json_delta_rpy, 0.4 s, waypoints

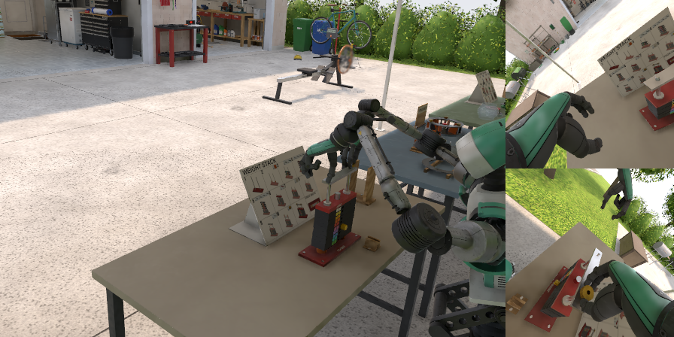R 531 -111 321, 2 -1 -100, 26 97 0, 22, tips 16 29 124, 24 67 125, 6 66 125, -10 43 56, -22 42 51. L 560 218 382, 0 -1 -100, -98 19 -1, 48, tips 15 -15 124, 24 -78 126, 6 -78 125, -10 -41 66, -21 -39 60. Base. Camera 231 1488 907, 37 -85 -37, -91 -41 5

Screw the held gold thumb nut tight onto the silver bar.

{"right": {"position": {"x": 0.1, "y": -1.1, "z": 4.0}, "rotation": {"roll": -0.1, "pitch": 0.0, "yaw": 0.0}, "grip": 0.08, "thumb": {"thumb_x": 0.8, "thumb_y": 10.2, "thumb_z": -2.7}, "index": {"index_x": -1.2, "index_y": -6.9, "index_z": -1.7}, "middle": {"middle_x": 0.1, "middle_y": -4.8, "middle_z": -1.5}, "ring": {"ring_x": -0.2, "ring_y": -0.6, "ring_z": -0.2}, "little": {"little_x": 0.3, "little_y": 0.0, "little_z": -0.1}}, "left": {"position": {"x": 0.3, "y": -0.6, "z": 0.0}, "thumb": {"thumb_x": 0.1, "thumb_y": 0.6, "thumb_z": 0.2}, "middle": {"middle_x": 0.0, "middle_y": -0.1, "middle_z": 0.0}, "ring": {"ring_x": 0.0, "ring_y": -0.1, "ring_z": 0.0}, "little": {"little_x": 0.3, "little_y": 0.1, "little_z": 0.0}}}
